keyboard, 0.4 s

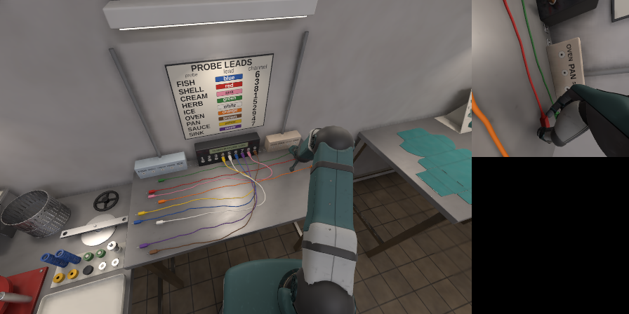R 359 797 712, 52 83 21, -39 1 92, 12, tips 15 27 124, 15 66 125, 6 43 74. Base. Head 0 48. Camera 1661, 0 74 67, 100 0 0

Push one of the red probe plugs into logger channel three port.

> x10 thumb 0 5 0 index 1 -6 0
